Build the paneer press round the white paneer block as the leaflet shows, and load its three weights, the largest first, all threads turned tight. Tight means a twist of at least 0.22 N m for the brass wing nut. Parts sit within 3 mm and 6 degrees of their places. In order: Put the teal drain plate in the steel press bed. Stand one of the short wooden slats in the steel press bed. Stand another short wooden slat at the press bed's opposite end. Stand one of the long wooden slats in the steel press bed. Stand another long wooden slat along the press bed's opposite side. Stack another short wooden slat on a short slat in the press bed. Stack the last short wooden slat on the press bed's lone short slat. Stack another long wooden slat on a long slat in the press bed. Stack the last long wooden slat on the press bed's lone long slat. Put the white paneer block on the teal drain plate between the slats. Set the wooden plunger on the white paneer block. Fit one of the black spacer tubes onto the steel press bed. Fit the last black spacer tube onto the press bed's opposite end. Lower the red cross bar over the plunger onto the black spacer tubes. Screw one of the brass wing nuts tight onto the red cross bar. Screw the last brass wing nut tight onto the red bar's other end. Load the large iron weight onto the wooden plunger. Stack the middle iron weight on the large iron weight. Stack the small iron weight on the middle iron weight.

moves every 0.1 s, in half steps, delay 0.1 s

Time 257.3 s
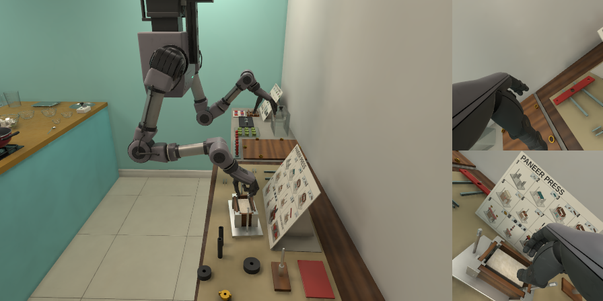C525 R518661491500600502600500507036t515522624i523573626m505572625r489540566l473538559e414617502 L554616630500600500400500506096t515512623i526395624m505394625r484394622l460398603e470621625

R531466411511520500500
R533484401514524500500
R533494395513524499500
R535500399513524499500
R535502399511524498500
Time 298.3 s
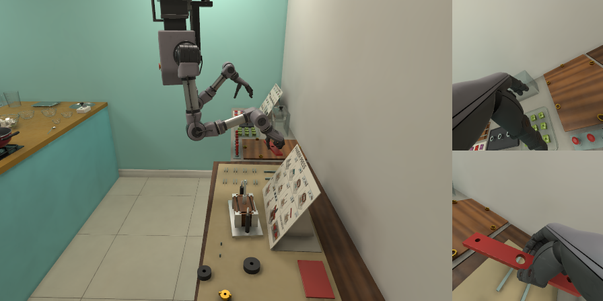C525 R562653594497597525599500514031t515523624i522568626m505569625r488542556l472540550e461622571 L530616725500600500402500479096t515512623i526395624m505394625r484394622l460398603e450620698

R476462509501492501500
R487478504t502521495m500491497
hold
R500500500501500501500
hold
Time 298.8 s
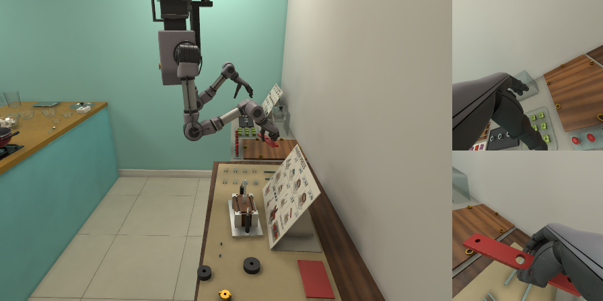C525 R556645596495597525598501519031t514523625i522568626m505569625r488542556l472540550e458622571 L530616725500600500402500479096t515512623i526395624m505394625r484394622l460398603e450621698

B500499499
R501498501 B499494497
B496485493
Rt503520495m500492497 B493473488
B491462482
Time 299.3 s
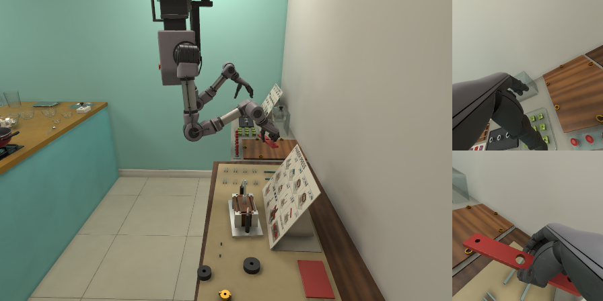C525 R556645593495597525598501518031t514523625i522568626m505569625r488542556l472540550e458622569 L531616722500600500402500480096t515512623i526395624m505394625r484394622l460398603e451621696

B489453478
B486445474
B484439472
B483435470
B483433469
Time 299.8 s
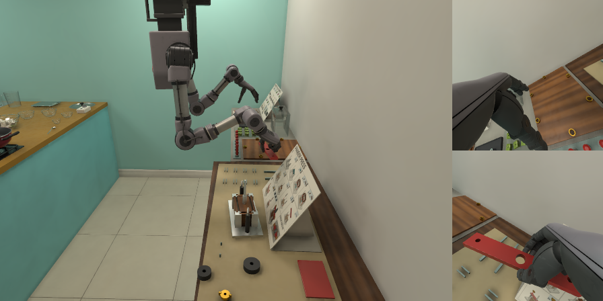C525 R550645552497597526600501509031t515523625i522568626m505569625r488542556l472540550e449622533 L537616682500600500401500489096t515512623i526395624m505394625r484394622l460398603e455621660

B483434469
B484437470
Rt502521494 B485441472
B486446474
B488455478
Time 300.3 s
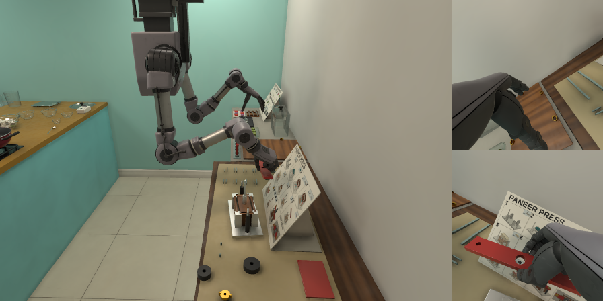C525 R538645505500597526600501498031t515523624i522568626m505569625r488542556l472540550e436622499 L539616636500600500400500500096t515512623i526395624m505394625r484394622l460398603e455620624

B491465483
B494474488
Rt503522494i499488497m500491497 B497485493
hold
hold
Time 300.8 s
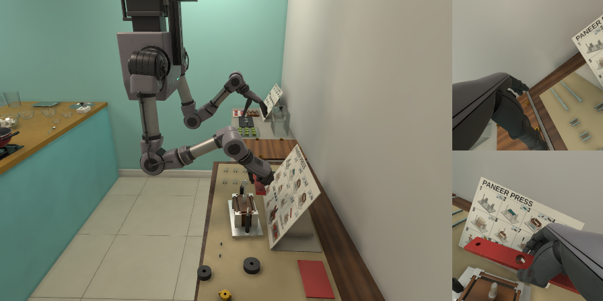C525 R531645485501597526600501493031t514523624i522568626m505569625r488542556l472540550e430622486 L538617616500600500400500505096t515512623i526395624m505394625r484394622l460398603e455621611

hold
hold
hold
hold
R486492508500496500500
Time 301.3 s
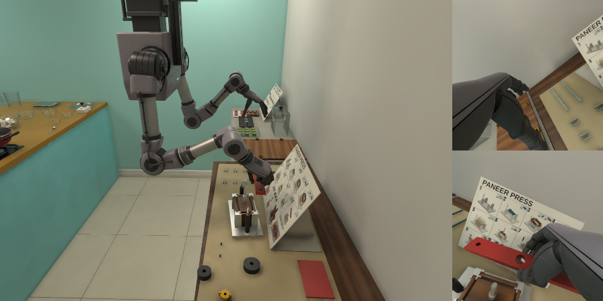C525 R531645486501597526600501493031t515523624i522568626m505569625r488542556l472540550e430622487 L539616617500600500400500505096t515512623i526395624m505394625r484394622l460398603e455621612

R467486517500492500500
R445486529503486500500
R438494533503482500500
R452526525501486501500
R478558512
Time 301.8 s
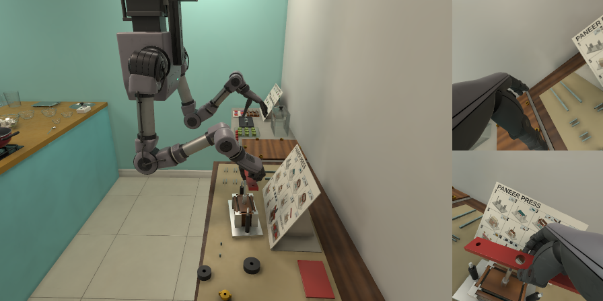C525 R521643491499596526600501502031t515523624i522569626m505569625r488542556l472540550e422622489 L539616617500600500400500505096t515512623i526395624m505394625r484394622l460398603e455621612

R494568503
R497560500
R500550500
R501538499
R500522500
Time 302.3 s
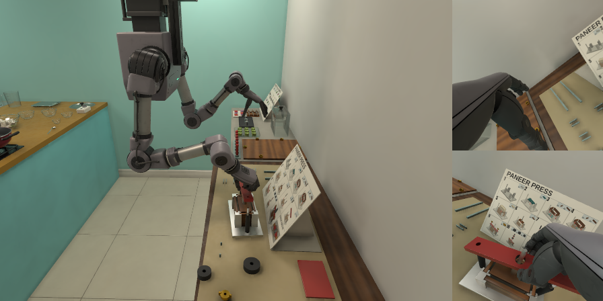C525 R518659493497596527600501505031t515523624i522569626m505569625r488542556l472540550e416621491 L539616617500600500400500505096t515512623i526395624m505394625r484394622l460398603e455621612

R500506500
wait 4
R500498500
Rt503521494i499489497m500491497
hold
hold
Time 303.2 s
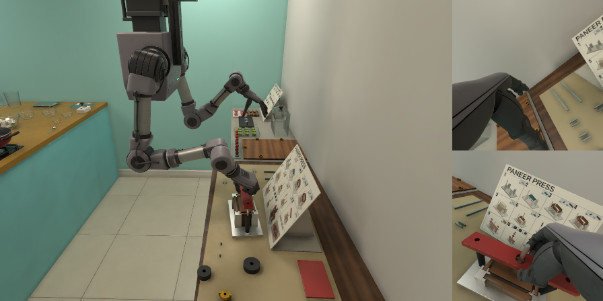C525 R518661493498596527600501505031t515523624i522569626m505569625r488542556l472540550e416621492 L539616617500600500400500505096t515512623i526395624m505394625r484394622l460398603e455621612

R500500500501500499500
R500502500504500496500
R499502499504500496500t503522494i499488497
R500502497504500496500
R501502499
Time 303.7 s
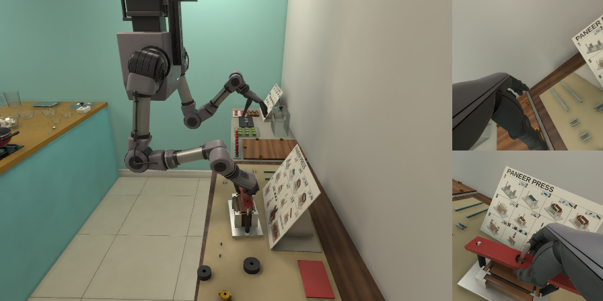C525 R518661493500596529600499505031t515523624i522569626m505569625r488542556l472540550e415621490 L539616617500600500400500505096t515512623i526395624m505394625r484394622l460398603e455621612

R501502499503500497500
R501504501
R501506499
R501506499
R501508499
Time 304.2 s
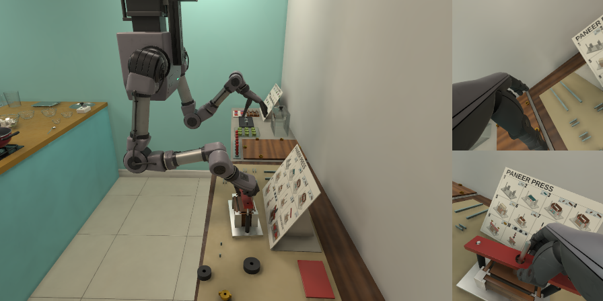C525 R519663493501595531600497505031t515523624i522569626m505569625r488542556l472540550e414621489 L539616617500600500400500505096t515512623i526395624m505394625r484394622l460398603e455621612

hold
hold
R500498500
hold
R500496500
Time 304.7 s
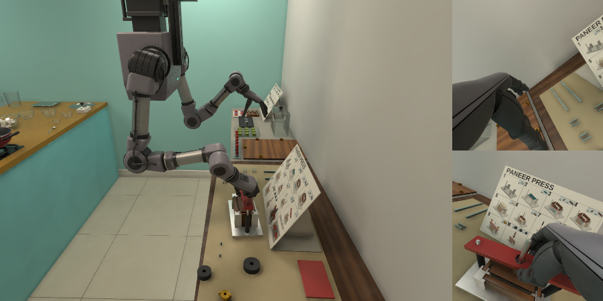C525 R519664493501595531600497505031t515523624i522569626m505569625r488542556l472540550e414621489 L539616617500600500400500505096t515512623i526395624m505394625r484394622l460398603e455621612

R500488500
R500482500503500500500
R500486497506500500500t501522494
R500492497508500500500
R500494497508500500500
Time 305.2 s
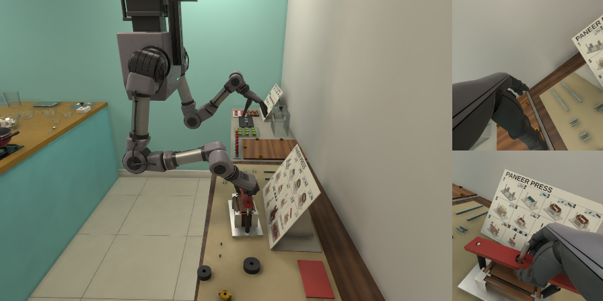C525 R519661492501594533600497505030t514523624i522569626m505569625r488542556l472540550e414621487 L539616617500600500400500505096t515512623i526395624m505394625r484394622l460398603e455621612

R500496497508500500500
R500496497508500500500
R499498499508500500500
R499498499507498499500
R500498497507498499500
